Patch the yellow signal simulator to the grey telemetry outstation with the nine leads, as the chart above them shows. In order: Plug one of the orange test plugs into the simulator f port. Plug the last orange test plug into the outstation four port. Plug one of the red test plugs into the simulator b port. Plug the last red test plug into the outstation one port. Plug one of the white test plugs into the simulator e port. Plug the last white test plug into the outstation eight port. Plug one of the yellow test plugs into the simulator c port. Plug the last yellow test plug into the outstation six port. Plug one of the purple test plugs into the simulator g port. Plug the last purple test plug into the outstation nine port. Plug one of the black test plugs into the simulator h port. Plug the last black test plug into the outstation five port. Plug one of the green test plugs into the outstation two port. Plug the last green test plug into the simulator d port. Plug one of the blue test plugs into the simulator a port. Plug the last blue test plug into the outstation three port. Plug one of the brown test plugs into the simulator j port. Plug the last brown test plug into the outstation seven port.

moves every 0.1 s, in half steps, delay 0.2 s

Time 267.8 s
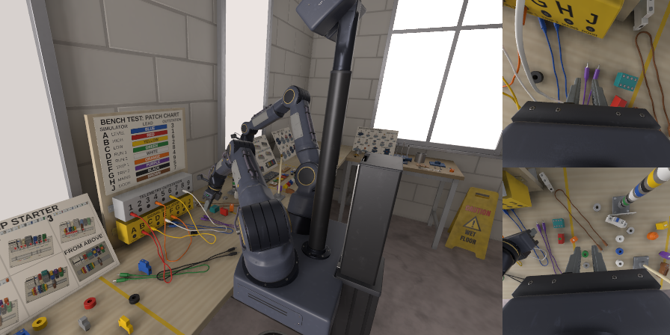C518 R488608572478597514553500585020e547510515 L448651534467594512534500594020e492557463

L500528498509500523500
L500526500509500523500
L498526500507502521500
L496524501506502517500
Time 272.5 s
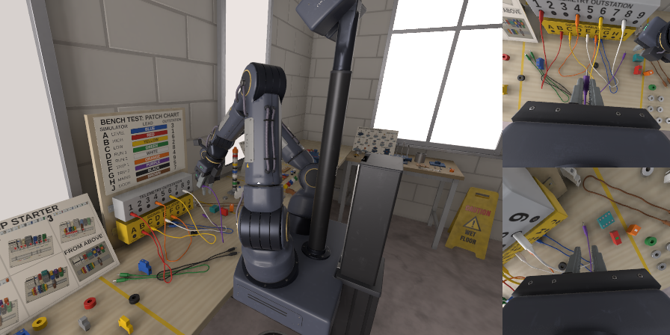C518 R448639537490598518587499549020e505525501 L452595478460588525553500585010e505498406

R502560498500500502500
R502544498
R502526498
hold
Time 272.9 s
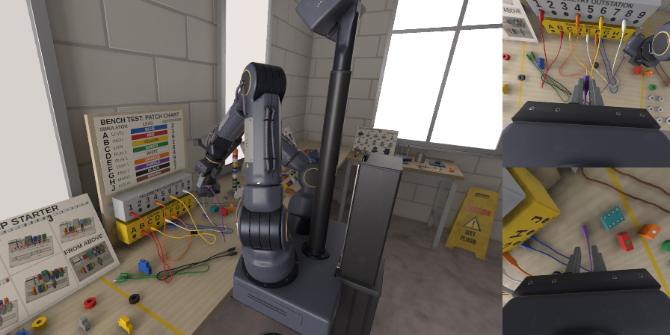C518 R449651537490598518587500549020e499533502 L452595478460588525553500585010e505498406

hold
hold
hold
hold
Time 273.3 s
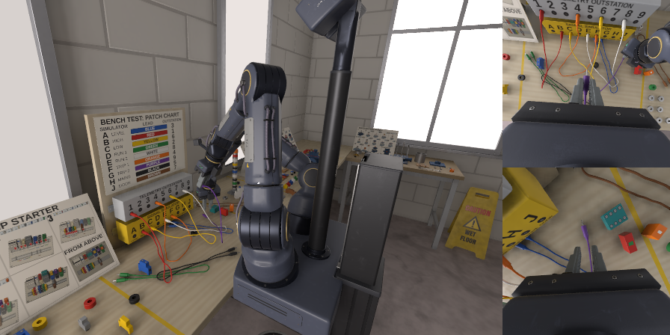C518 R449652537490598518587500549020e498534503 L452595478460588525553500585010e505498406

hold
hold
hold
R500498500
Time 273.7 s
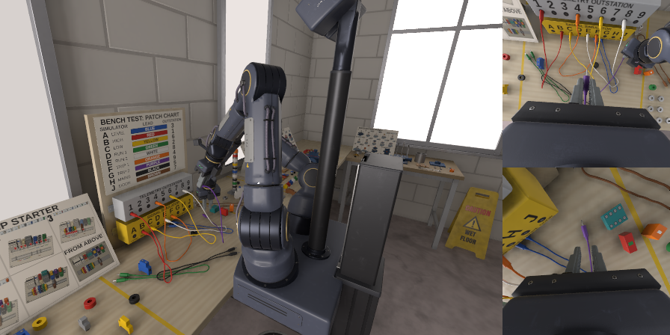C518 R449652537490598518587500549020e498534503 L452595478460588525553500585010e505498406

hold
hold
hold
R497512506506492503500
R492524513513484508500
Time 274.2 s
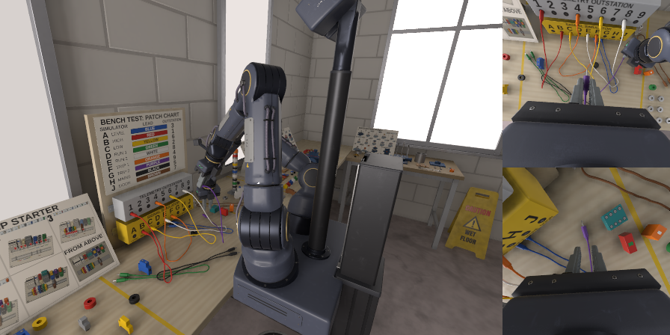C518 R449652537490598518587500549020e498534503 L452595478460588525553500585010e505498406

R492528515515480510500
R492526513513480510500
R492528513511484509500
R492532513509488505500
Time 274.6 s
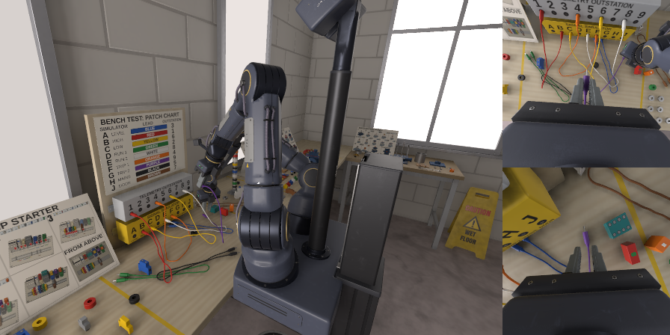C518 R446658540480595525579500561020e495538502 L452595478460588525553500585010e505498406

R491530511504492503500
R493526509
R495520505
R496514503
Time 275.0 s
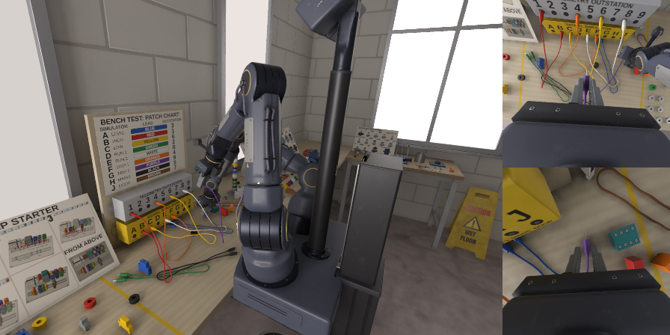C518 R445665543476593528575500566020e492544503 L452595478460588525553500585010e505498406

R500508502
hold
hold
R504502497496500497500
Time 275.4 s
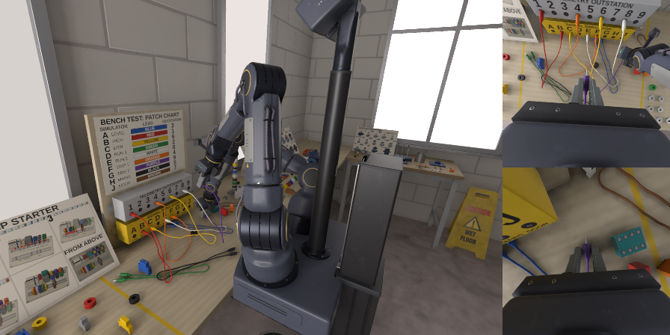C518 R444667544476593528575500566020e492546504 L452595478460588525553500585010e505498406

R505502495491500491500
R507502493491500491500
R507502493491500493500
R507500493
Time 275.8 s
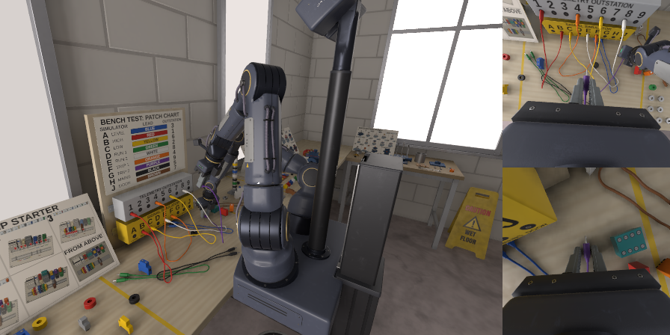C518 R444667544480595523575500566020e494546508 L452595478460588525553500585010e505498406

hold
hold
hold
R502500498500500498480
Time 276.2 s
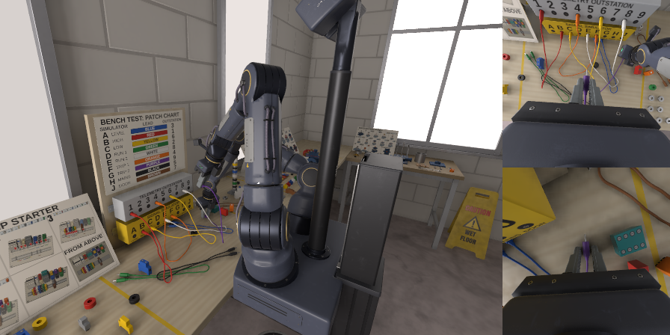C518 R445667543481596521575500566020e494546509 L452595478460588525553500585010e505498406

hold
R502500498500500500500
hold
hold
hold
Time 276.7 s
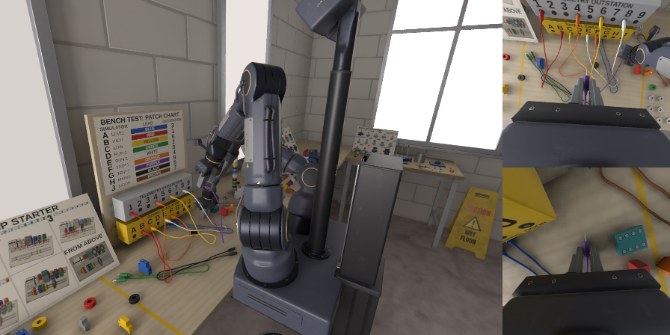C518 R445667543482596521575500566011e494546509 L452595478460588525553500585010e505498406

R502496500
R504474499 L502496498
R502444498 L502492498
R501416496 L502486498
R501400496 L502484498
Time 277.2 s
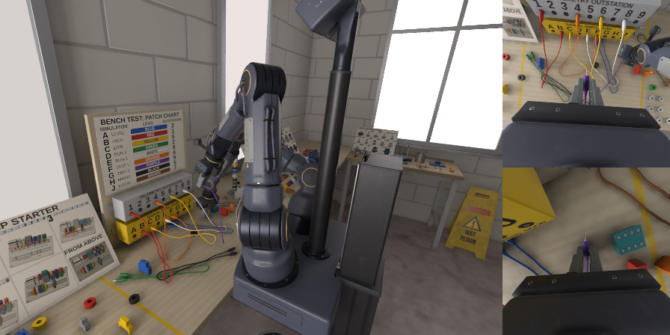C518 R445664543482596521575500566011e496542508 L452595478460588525553500585010e505498405

R503390496500498500500 L502484498
R505390493500496500500 L502484498
R507390491500494500500 L502484498
R509388491 L502484498
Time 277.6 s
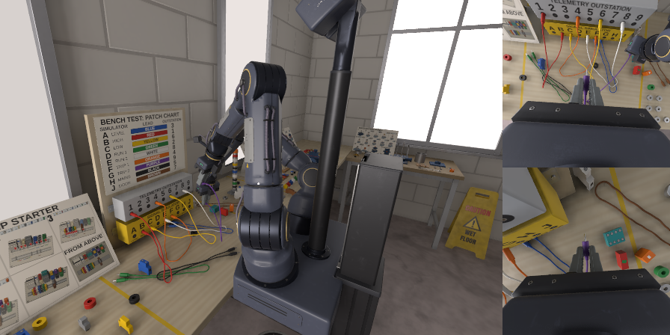C518 R446639542481596521574500567011e506526505 L452591478460588525553500585010e505498403

R507390491500494498500 L502484498
R507390489500494500500 L500484498
R509392491500494500500 L498488502
R514392496502494500500 L495490509
